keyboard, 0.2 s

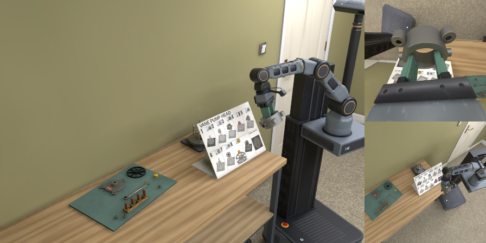R 400 742 1618, 27 95 -17, -52 -1 -85, 39. Base. Camera 1097, -1 43 90, 100 2 0

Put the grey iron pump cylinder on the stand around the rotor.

> z21 B -3 0 0.6
